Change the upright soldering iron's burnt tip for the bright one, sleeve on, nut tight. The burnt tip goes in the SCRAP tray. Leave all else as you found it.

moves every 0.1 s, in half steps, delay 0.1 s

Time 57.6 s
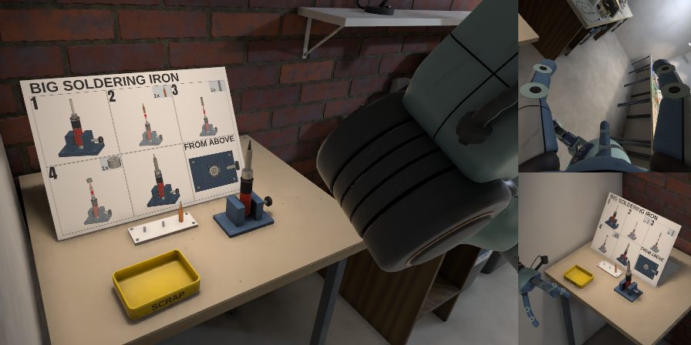C529 R568547333571538559570465438142t500418647i571541647m429541647e573454279

hold
B505500500
B517500500
B532500500
B546500500
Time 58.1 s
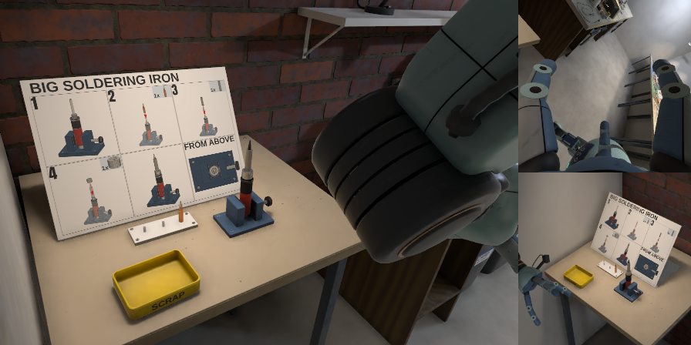C529 R566547338571538560571465438142t500418647i571541647m429541647e570454285

B554500500
B555500500
B549500500
B539500500
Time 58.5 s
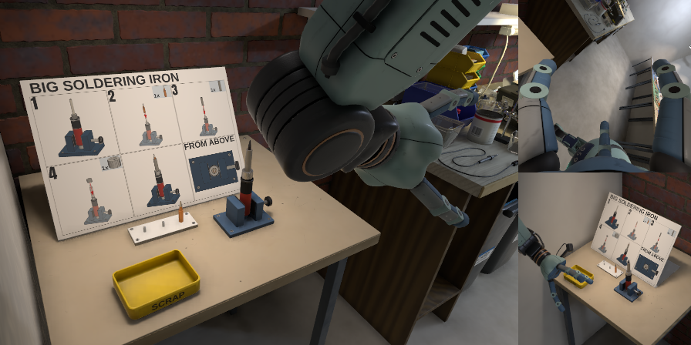C529 R555548360571538559570465438142t500418647i571541647m429541647e560454305

B524500500
hold
hold
hold
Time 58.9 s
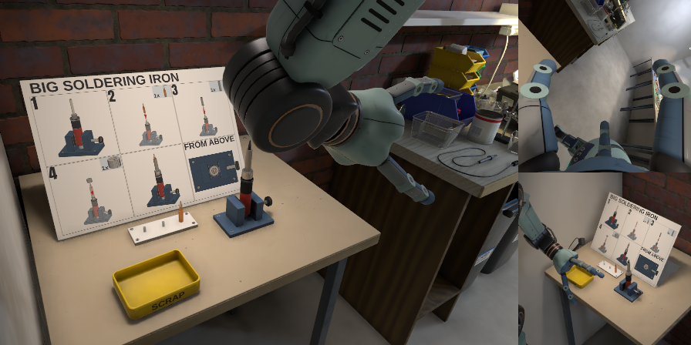C529 R552548366571538559570465438142t500418647i571541647m429541647e557454311

hold
hold
hold
hold
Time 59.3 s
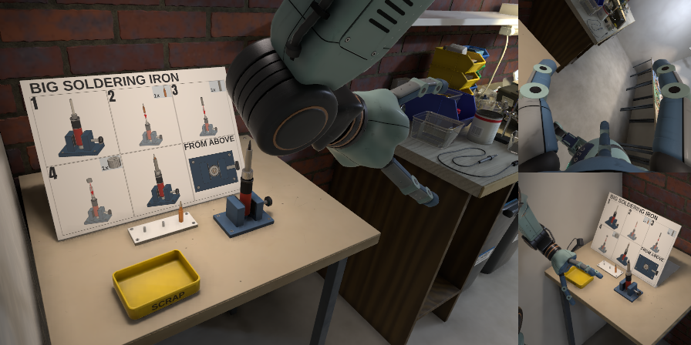C529 R552547365571538559570465438142t500418647i571541647m429541647e558454311

hold
hold
R495500504507504509500t500502500i498499500m502499500
R492502506514508522500t500512500i490494500m510494500
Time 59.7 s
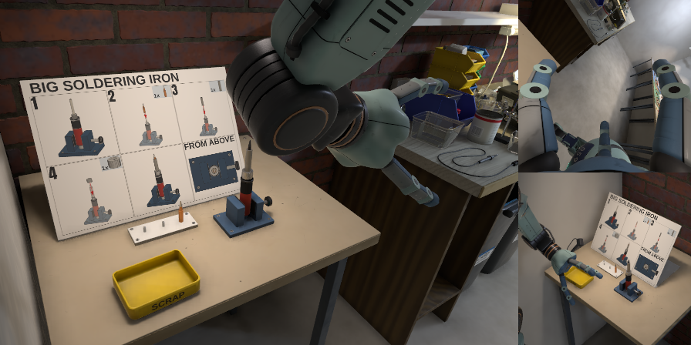C529 R552547365571539559571468437142t500419647i570541647m430541647e558454311

R487502513523514536500i490494500m510494500
R482502519532520548500t500510499i491495499m509495499
R477504523541528562500t500507499i491495499m509495499
R474504525545534571500t500506500i490495500m510495500
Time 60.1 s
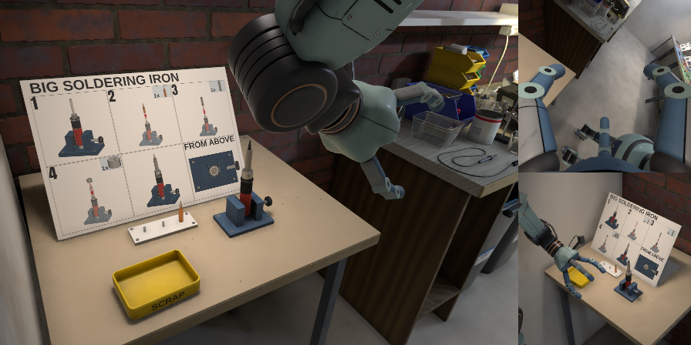C529 R549548368565547559567501426121t500431646i559534647m441534647e561453310

R472504526544538572500t500506500i489494500m511494500
R471504528541542575500t500506500i489494500m511494500
R471504528538546575500t500507500i490494500m510494500
R472504526536548576500t500508500i490494500m510494500
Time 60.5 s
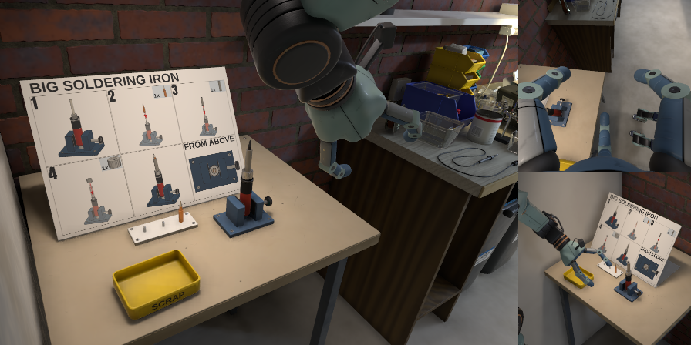C529 R542549374553562558527553420097t500439646i546527647m453527647e566452308

R472504526533550575500t500508500i490494500m510494500
R472504526531552572500t500509500i490494500m510494500
R471504528526556573500t500509500i496497500m504497500
R472504526522558574500t500511500i496498500m504498500
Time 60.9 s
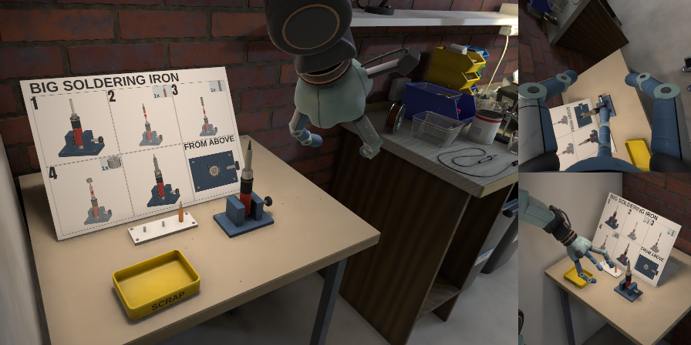C529 R535551380535575556454566441070t500451646i535520647m465520647e570451306

R472504526520560571500i499500500m501500500
R472506526515562572500t500509499i486492497m514492497
R472506526511562570500t500504500i499499500m501499500
R472504526508564569500t500512498i486492496m514492496
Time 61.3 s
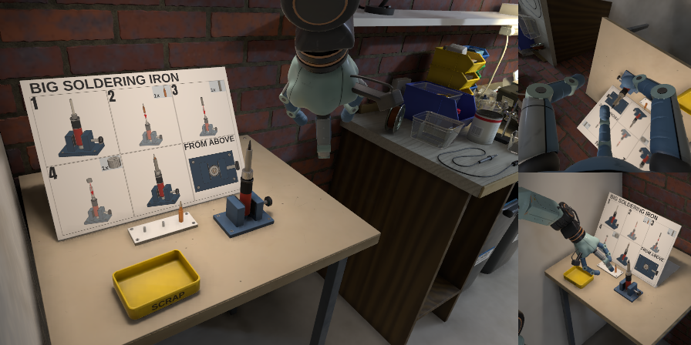C529 R528552386518583553407532481052t500461646i527516645m473516645e572451306

R472506526506566569500t500501501i506503501m494503501
R474506528500568568500
R472506529496570566500
R472506529491570563500t500498500m496502501
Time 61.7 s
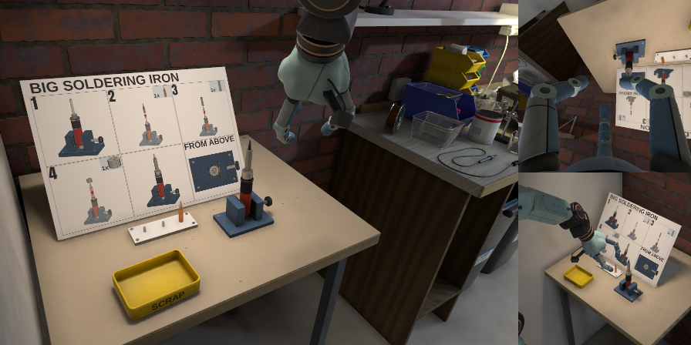C529 R523553391502587549404488525056t500463647i531518646m469518646e571451307

R472508529486570557500
R472510532481574553500
R470512536475578550500
R469514539472580542500
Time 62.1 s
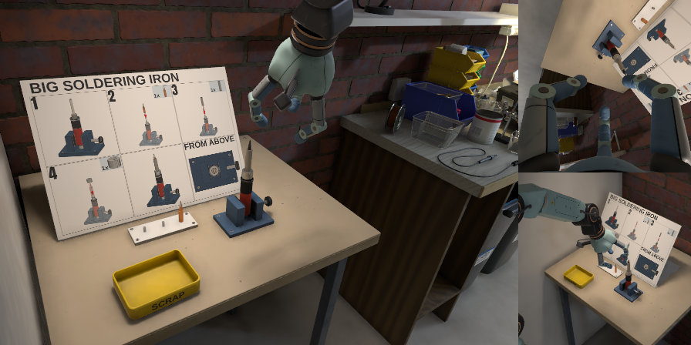C529 R515556399488591539451461578060t500462647i533519646m467519647e567453314

R471516541469582535500
R469518542465582527500
R470520543461582515500
R470520543461580505500
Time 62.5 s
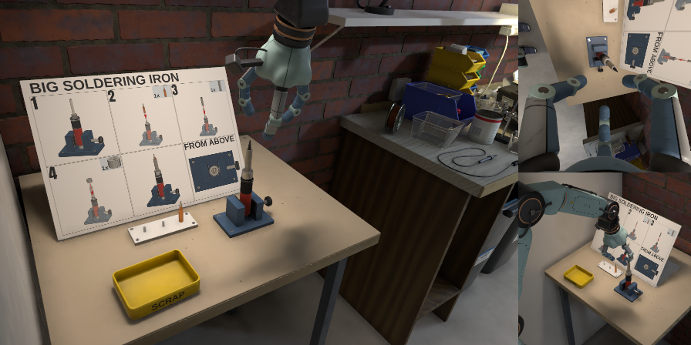C529 R509560407489597521514481597060t500462647i533519646m467519647e558460329

R474520538466570496500
R479518532473558491500
R487512523481540492500
R491508515489524496500
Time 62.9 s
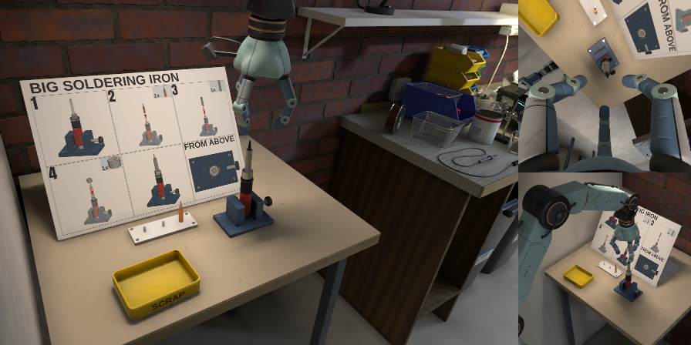C529 R504563413498600503552498585060t500462647i533519646m467519647e551469341

R498504507496512498500
R500500503499504498500
R500500500
R498500501500500500500
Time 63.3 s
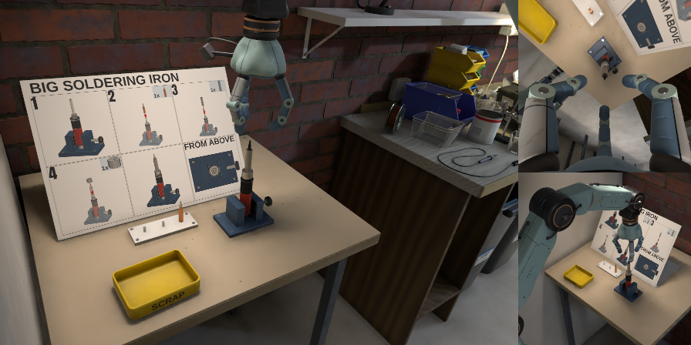C529 R504564415500600500559500581060t500462647i533519646m467519647e548473345

hold
R500500500
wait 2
R498504501500510500500t500506500i495497500m506497500
R497508500500524500500t500512500i490494500m511494500
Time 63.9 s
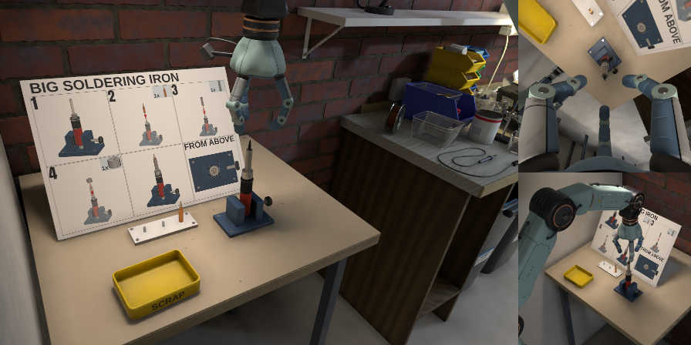C529 R504564415500600500559500581060t500462647i533519646m467519647e548474345

R496516501500544500500i490494500
R496522501500560500500t500509497i488493496m512493496
R496534501500576500500t500503500i497498500m503498500
R496542501502586499500t500510496i488493495m513492494
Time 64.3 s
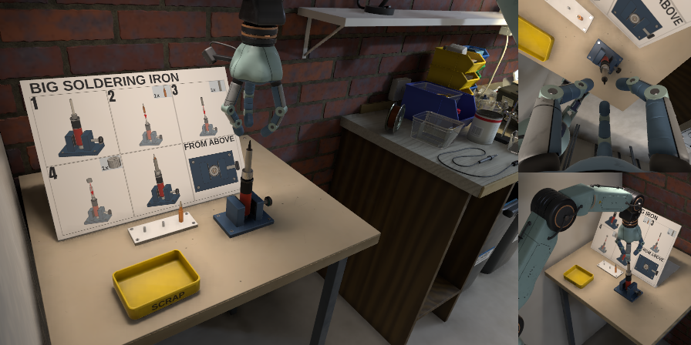C529 R503567415500600500580500559036t500474646i523513646m478513646e547475346

R497550500502588499500t500521491i476486486m525486485
R500552500500588500500t500504499i494497498m506497498
R502554499500592500500t500491504i510506505m489507505
R500556500500588500500i517511509m483511509
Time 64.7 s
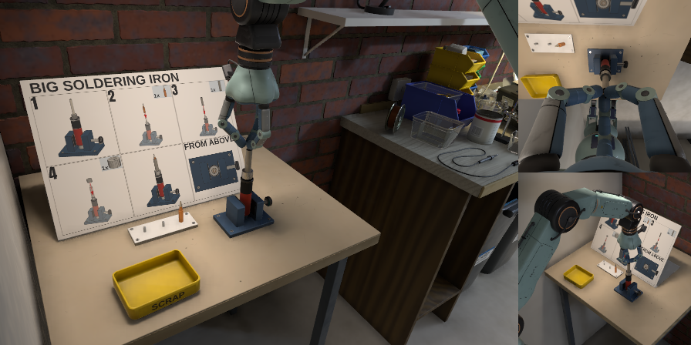C529 R503577415500600500600500491005t500487641i508503638m492504638e546478349

R499566498499578498500i519513511m480512511
R499576498496562498500t500497501i522516513m477514513
R495506506500500500500i525519515m473516515
R495504506499486498500i528522517m470518517
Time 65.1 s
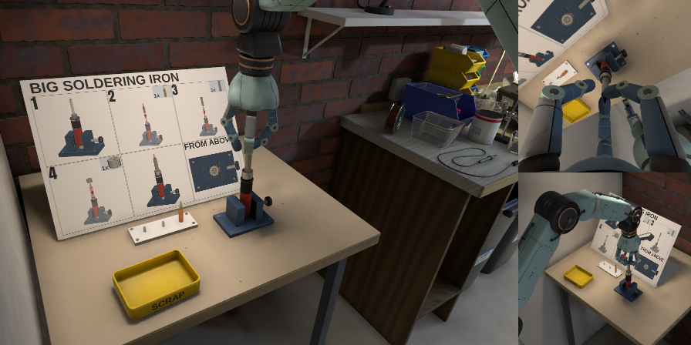C529 R503578415499600502583502445013t500475646i510502634m492505634e545478349

Ri522517511m473515512
Ri497498499m502499499
R502494499i489492496m512493496
Ri489492496m513492496
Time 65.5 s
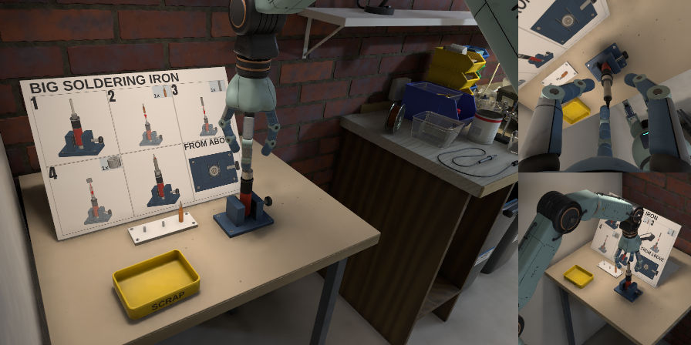C529 R502579416500600501586501450055t500475647i534521651m465521651e545479349

hold
R503498498i497498499m503498499
R507498492498500501500
R507500492497500500500
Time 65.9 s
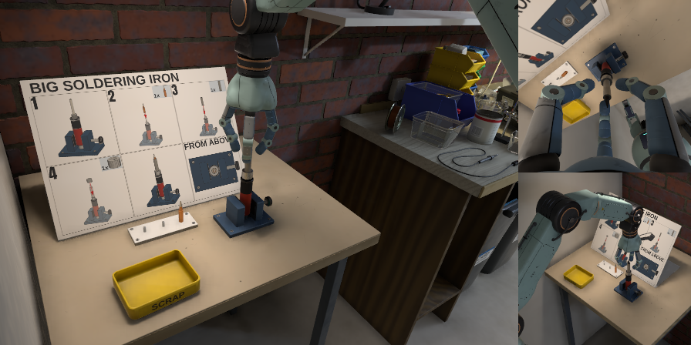C529 R502579416500600501587501450037t500475646i523514647m477513647e545478349

hold
hold
hold
R500500500500502500500
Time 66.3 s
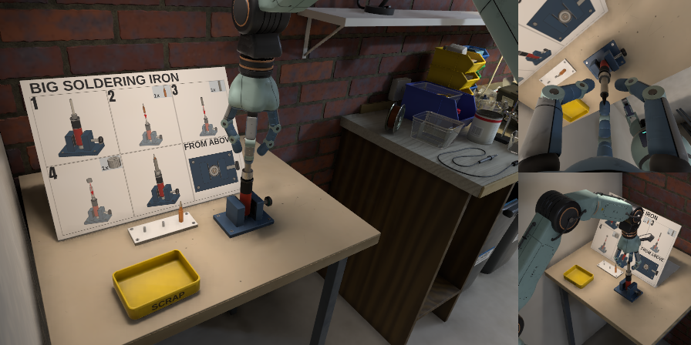C529 R503579415500600500587500450036t500475646i522513647m478513647e546478349

R500506500500506500500
R500512500500512500500
R500518500500518500500
R500520500500520500500
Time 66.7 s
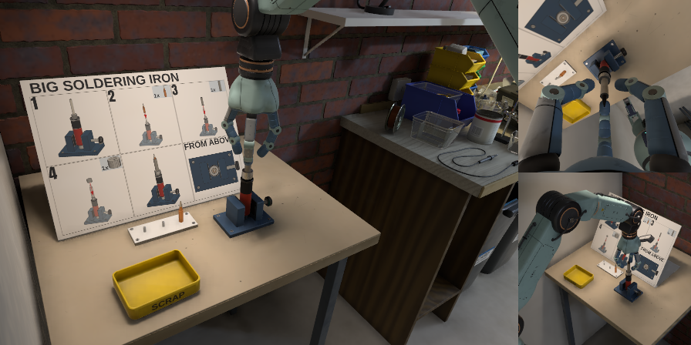C529 R503580415500600500584500446036t500475646i522513647m478513647e545478349

R500518500500520500500
R500516500500516500500
R500510500500508500500
hold
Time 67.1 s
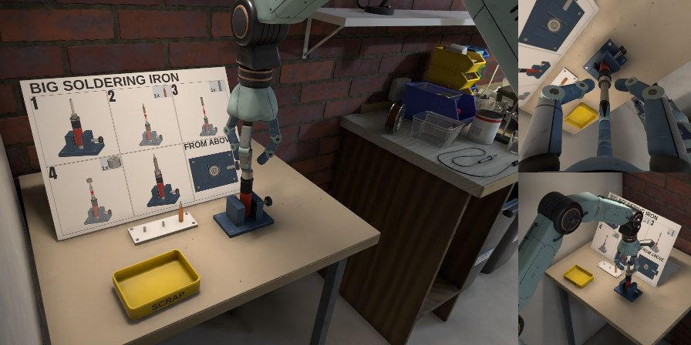C529 R503584415500600500576500435036t500475646i522513647m478513647e545480350

hold
R500508500
R500516500
R500520500
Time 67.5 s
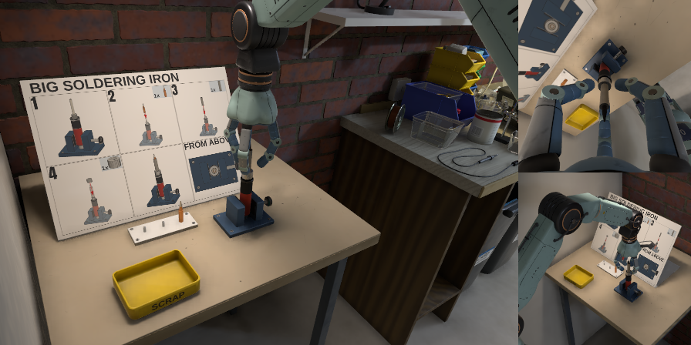C529 R503586415500600500575500434036t500475646i522513647m478513647e544481351

R500518500
R502516499
R500512500
R500506500
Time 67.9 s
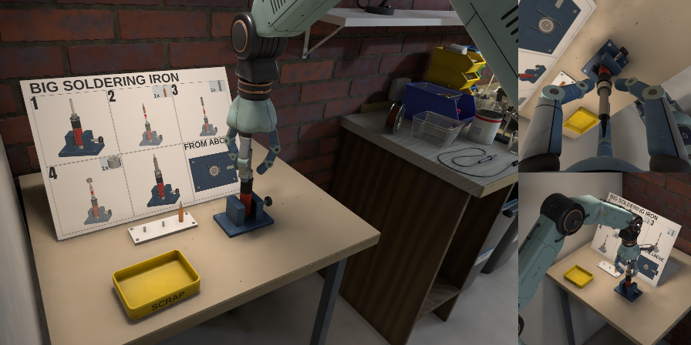C529 R503589415500600500575500434036t500475646i522513647m478513647e544482352

R500502500
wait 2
R500504500t500505500i495497500m505497500
R501508502
Rt500505500m505497500
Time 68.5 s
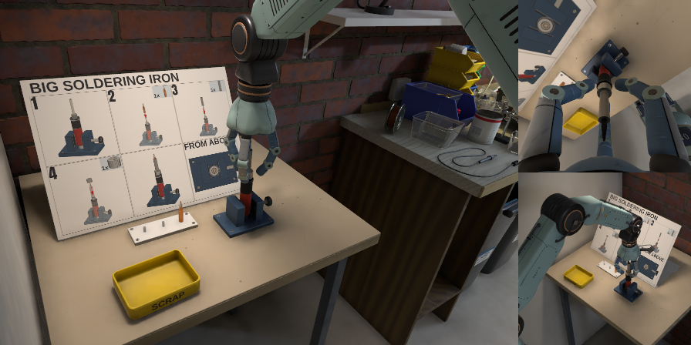C529 R503590415500600500575500434034t500475646i521513647m478513647e544482352

Rt500505500i495497500m505497500
R500500500500490500500t500505500i495497500m505497500
R499500498500480500500t500505500i495497500m505497500
R500500500500474500500t500499500i495497500m501499500
